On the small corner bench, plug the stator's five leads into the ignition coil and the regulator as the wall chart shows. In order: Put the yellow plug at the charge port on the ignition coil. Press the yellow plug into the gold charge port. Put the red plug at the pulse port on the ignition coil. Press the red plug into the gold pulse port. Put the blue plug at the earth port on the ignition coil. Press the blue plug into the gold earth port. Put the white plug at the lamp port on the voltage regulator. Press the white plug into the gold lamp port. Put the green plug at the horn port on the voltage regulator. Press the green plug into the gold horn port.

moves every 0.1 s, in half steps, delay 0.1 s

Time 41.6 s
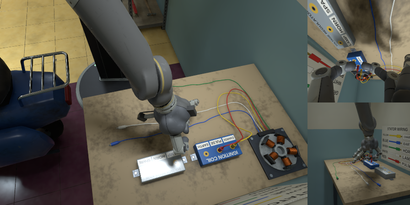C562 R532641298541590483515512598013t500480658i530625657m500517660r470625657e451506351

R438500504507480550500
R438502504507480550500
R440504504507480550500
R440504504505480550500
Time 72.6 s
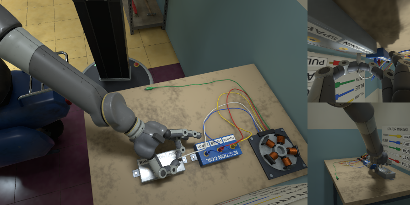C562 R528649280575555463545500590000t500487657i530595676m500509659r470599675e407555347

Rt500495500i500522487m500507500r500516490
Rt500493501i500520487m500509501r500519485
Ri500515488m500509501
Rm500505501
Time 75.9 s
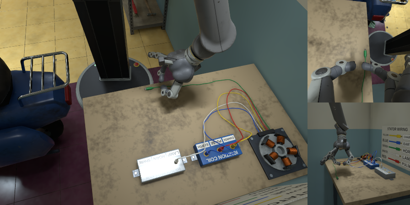C562 R515647352450586501481488598013t500481657i530624657m500517660r470624657e501502378

R491536531503494514500
R491524513501498506500
R496510502
hold
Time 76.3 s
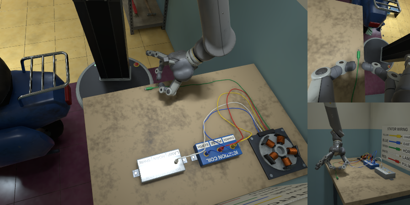C562 R513653358441581500478484596013t500481657i530624657m500517660r470624657e509511380

hold
hold
R482512500
R464526500
R460534500
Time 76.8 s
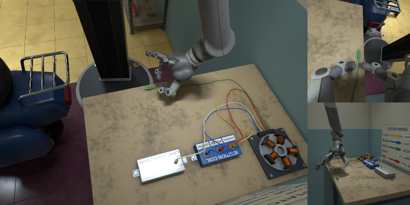C562 R512654358441581500478484596013t500481657i530624657m500517660r470624657e509512380

R466536499500498498500
R478532500
R490526501
R496516500
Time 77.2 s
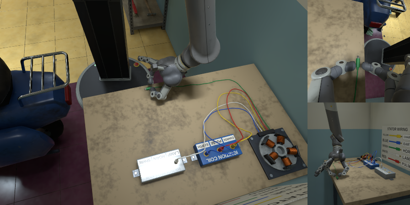C562 R504662357442581499478484596013t500481657i530624657m500517660r470624657e509516377

hold
hold
Rt500502501m500496500
Rt500503501m500495500
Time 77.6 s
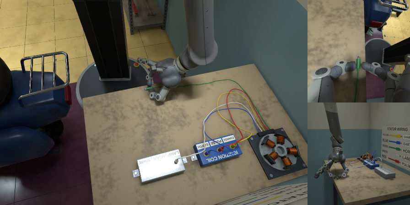C562 R504663357442581499478485596012t500481657i530624657m500517660r470624657e509517377

Rt500503501m500495500
Rt500503501m500495500
Rt500503501m500495500
Rt500502499i500499501m500494496r500499501
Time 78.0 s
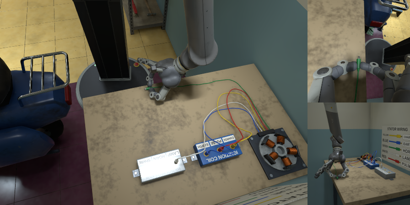C562 R504663357442581499478485596005t500484657i530624657m500512661r470624657e509517377

Rt500509494i500497503m500482487r500496504
Rt500517488i500494505m500471477r500493506
Rt500519487i500492506m500469475r500492506
Rt500521487i500492506m500467475r500492506
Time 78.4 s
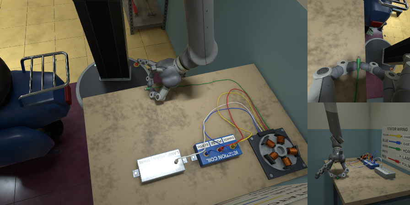C562 R504663357442581499478485596004t500484657i530621660m500512660r470620661e509517377

Ri500492506r500492506
Ri500492505r500492505
Rt500520486i500492505m500467474r500492505
R500500502i500492505r500492505
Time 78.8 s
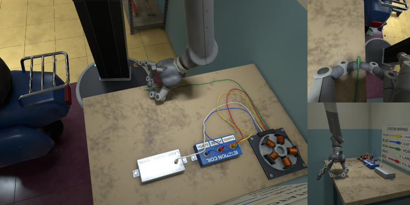C562 R504663357442581499478485596004t500485658i530611667m500512661r470610668e509517377

R500490500i500493504r500492505
R500476498i500493504r500492505
R499458490500502496500t500518488i500492504m500470478r500491504
R498448480499504490500t500515490i500492504m500475482r500491504
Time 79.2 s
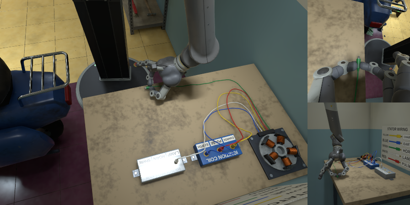C562 R504660357442582499477485596004t500485658i530602672m500512661r470601673e508515377

R498438458496510476500t500511493i500492504m500480487r500491504
R498432440492516463500t500510494i500494503m500483489r500493503
R495438430492518455500t500512493i500495503m500480487r500497501
R497452428491518453500t500511494i500498501m500481488r500501500e398432482
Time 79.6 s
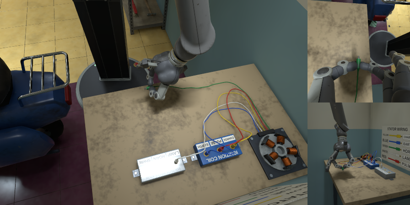C562 R504646347461592500484493598004t500485658i530594676m500512661r470591678e495499375

R499462426491520453500t500511493
R501470428491520451500t500513491i500501499m500478485r500503499
R499476428491520451500t500515490i500502499m500475483
R497480430491518451500t500517488m500473479
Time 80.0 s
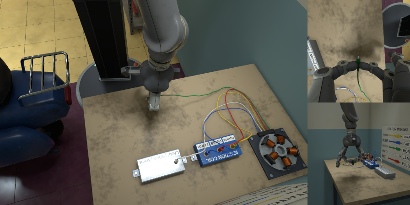C562 R505639331496600496498504600004t500484658i530593677m500512661r470593677e472487370

R500484434489516453500t500519487m500470477e388502469
R500488438490516457500t500521485m500467474
R502492440492516457500
R502494438492516457500t500522484m500466473
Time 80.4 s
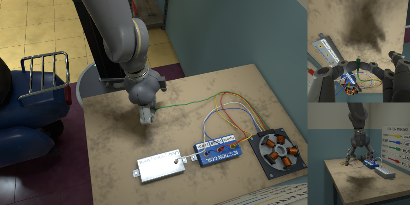C562 R506635316527595488513509599004t500484658i530594676m500512661r470594677e449487364

R501496434492516457500
R505500431492516455500
R505504427492516455500
R505506429492516459500
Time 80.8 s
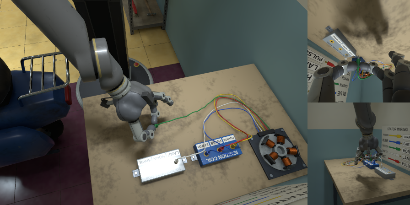C562 R508634301553582478528508596003t500485658i530594676m500511661r470594677e421501356

R506510435492514463500
R510516441493512467500
R512526439493512471500
R516536438493510473500
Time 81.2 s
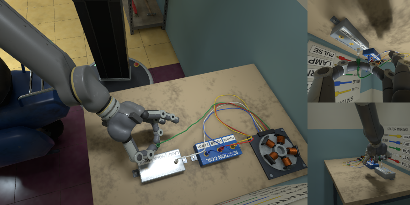C562 R510636287569564468539504592003t500485658i530594676m500511661r470594677e398527353

R517542452494506480500
R513542473
R511528489500502498500
R506512497m500467474
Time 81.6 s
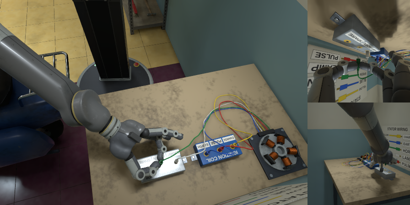C562 R513644278575556463543502590003t500485658i530594676m500511661r470594677e393552353

Rt500519487i500498501m500471479r500498501
Rt500516489i500493503m500475483r500494502
Rt500513492m500480488
Rt500511493i500498501m500482489r500498501
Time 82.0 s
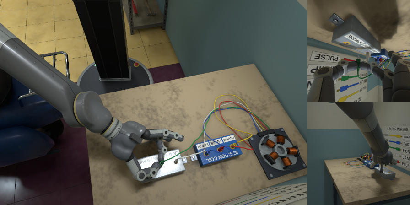C562 R513645277574556463543502590003t500485658i530590678m500511661r470591678e394553353

Ri500503499r500502499
hold
R502508502i500504498r500504499
R502518502502502498500
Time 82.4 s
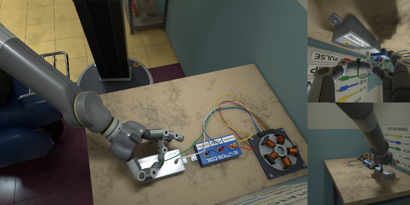C562 R513645277574556463543502590003t500485658i530591678m500511661r470591677e394553352

R502522502504502498500
R500518500
R502512500
R500510500
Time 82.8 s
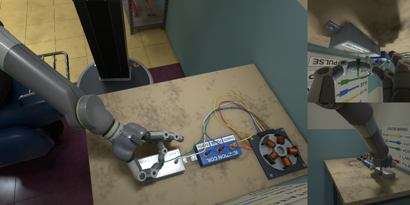C562 R513649278575555463544500590003t500485658i530593676m500511661r470594677e394558353

R500508500
R500506500
hold
R500502500
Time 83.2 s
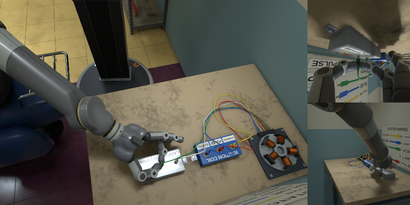C562 R514650278575555463544500590003t500485658i530593676m500511661r470594677e395559353

R498504500
Rt500513491i500501500m500480487r500501499
R498504500t500515490m500477484
Rt500517488m500474481
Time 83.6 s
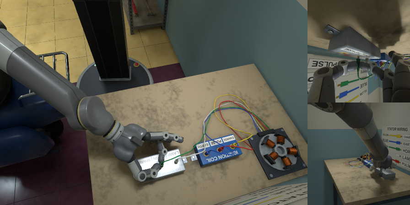C562 R514651278575555463544500590003t500485658i530594676m500512661r470594677e395560353

R498506500t500519487m500471479
Rt500521485m500468475
R498508500t500522483m500466473
hold
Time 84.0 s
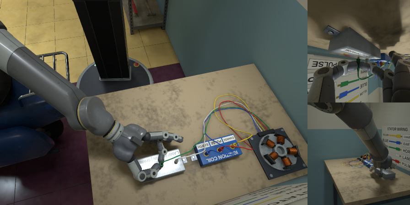C562 R513651278575555463544500590003t500485658i530594676m500512661r470595676e395560353

R498508502
R498510502
hold
R500510500
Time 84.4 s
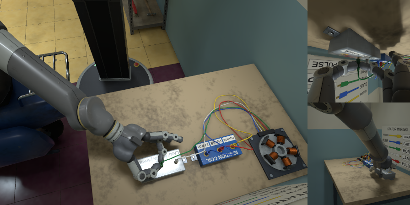C562 R513651278575555463544500590003t500485658i530594676m500512661r470595676e394561353

hold
hold
R502506500
R504502500t500517488m500473481
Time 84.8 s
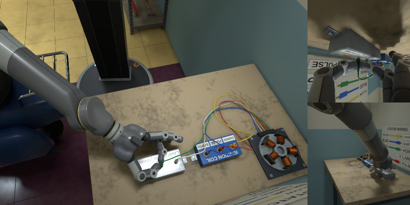C562 R513651278575555463544500590003t500485658i530594676m500512661r470595676e394561353

Rt500506497m500490495
R502502500t500499500m500501500
Rt500498500m500502500
Rt500496500m500504500
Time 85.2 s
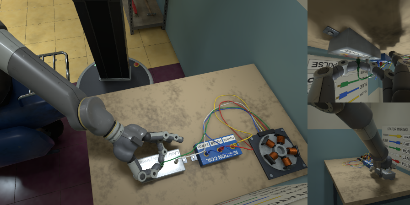C562 R514651278575555463544500590004t500484658i530594676m500512661r470595676e395560353

Rt500495500m500505500
Rt500495500i500515492m500507500r500514492
R500498500i500517491m500505499r500517491
Ri500520488m500503499r500517490
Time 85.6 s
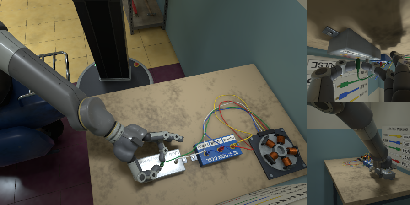C562 R514652278575555463544500590015t500480658i530601673m500518661r470601673e395560353

Ri500516489r500515490
R500498500i500513490r500513490
R502488498i500509493r500510492
R506480497r500506495
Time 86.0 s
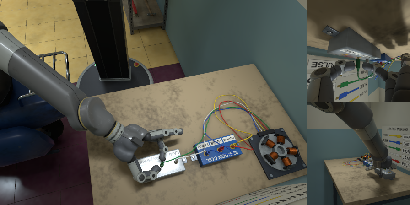C562 R514651278575555463544500590018t500478658i530621660m500519660r470620661e395560353

R508482497i500502498
R510490495
Ri500501499r500501499
Ri500504496
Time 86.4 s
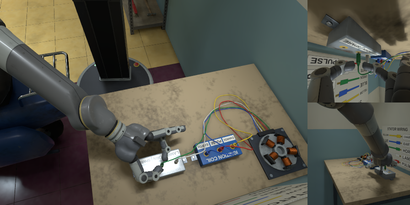C562 R516648277575556463544500590018t500478658i530621660m500519660r470624657e396557352

hold
Rt500505500i500503497m500495500
Ri500502498
Rt500505500m500495500
Rt500504500m500494500
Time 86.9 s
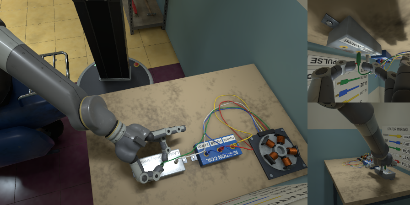C562 R516648277575555463544500590012t500481658i530622660m500516661r470625657e396557352

Rt500504500m500494500
Rt500504500m500494500
Rt500501499m500499499
Rt500505496i500502499m500489493r500497503
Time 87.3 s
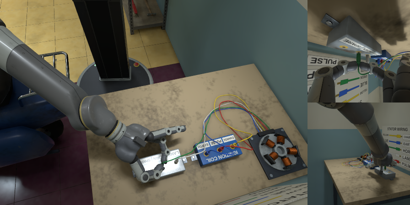C562 R516648277575555463544500590003t500485659i530621660m500511661r470625657e396557352

Rt500513491i500498501m500478485r500493506
Rt500519487i500494505m500470478r500493506
R500502500t500519487i500492506r500492506
R498504500t500521486i500492506m500469475r500492506
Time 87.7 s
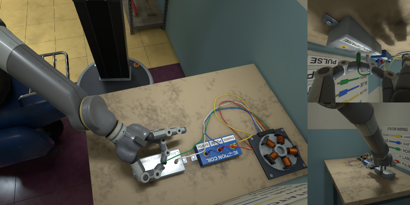C562 R516648277575555463544500590000t500486657i530620661m500509660r470620661e397557351

R498508502i500492506r500492506
R498512502i500492505m500469476r500492505
R498516502i500492505r500492505
R498520504r500492505
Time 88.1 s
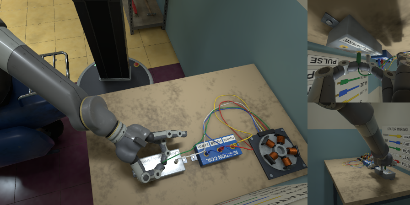C562 R516648276575555463544500590000t500487657i530610669m500509659r470611668e397558352

R498522504i500493504r500492505
R498520502i500494503r500492504
R496520504
Ri500496502r500496502
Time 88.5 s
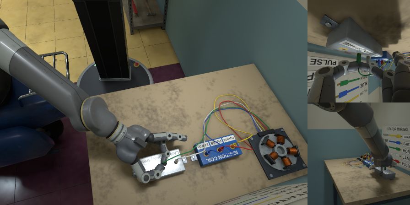C562 R516649276575555463544500590000t500487657i530601673m500509659r470601674e397559352

Ri500496502r500496502
hold
hold
R496512504
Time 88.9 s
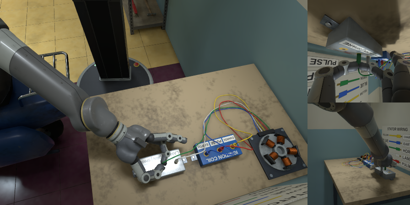C562 R516649276575555463544500590000t500487657i530597676m500509659r470595676e397559351

R496506504
R496502504
R496498504
hold
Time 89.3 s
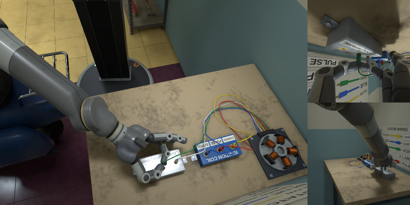C562 R516649276575555463544500590000t500487657i530596676m500509659r470595676e397558351

Ri500499500
Rt500514490i500506496m500477483r500508496
Rt500503497i500517490m500494495r500517491
Rt500495500i500522487m500507500r500527482
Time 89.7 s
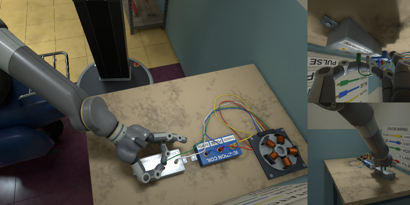C562 R516649276575555463544500590000t500487657i530598674m500509659r470598675e397558352

Rt500494501i500521486m500509501
Rt500494501i500514489m500509501
Ri500508493m500505501r500507494
Rt500499500m500501500
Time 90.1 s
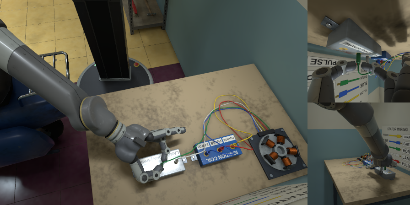C562 R515649277575555463544500590013t500481658i530622659m500517660r470622659e396558352

hold
hold
R488490505t500496500m500503500
R475476514t500487501m500512500
R462462524500500502500t500487502m500513500
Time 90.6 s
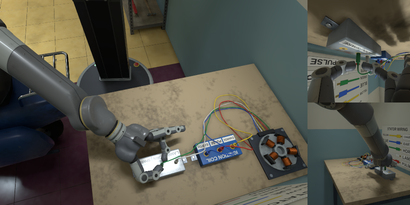C562 R515648277575556463544500590014t500480658i530624657m500518660r470625657e395557352

R455452533502500504500t500490501
R455448537505500510500t500495500
R461450536508500517500
R465450536510498519500t500499499e519370512
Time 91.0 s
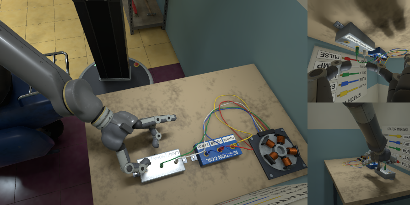C562 R505638284572559464545500589038t500468659i530624657m500530660r470625657e389541356

R468448539512498521500e522380520
R464446544514500525500e533380525
R464444546515500529500e535380533
R470444547513500527500e532396537
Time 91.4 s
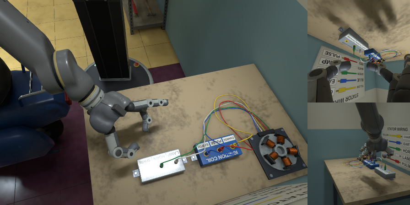C562 R497627293562572469544500590040t500468657i530624657m500531660r470625657e394514360

R471444553515500527500e530406543
R471446555514498525500e529416545
R483458548510498517500e520438538
R489474533505500512500
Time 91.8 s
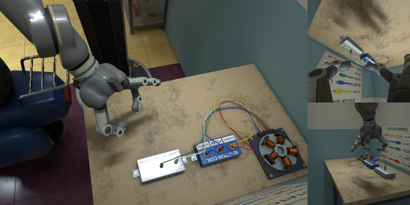C562 R490616304547585477544500590040t500468658i530624657m500531660r470625657e401492369

R496490517
hold
hold
hold
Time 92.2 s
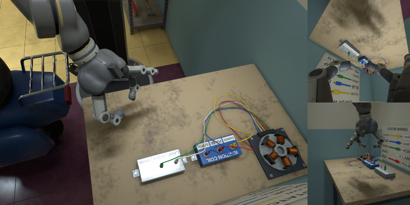C562 R488612309542588478545501590040t500468658i530624657m500531660r470625657e403486373

hold
hold
hold
hold
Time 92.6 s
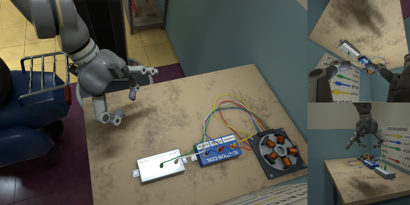C562 R488612309542588479544500590040t500468658i530624657m500531660r470625657e403487373

hold
hold
hold
hold
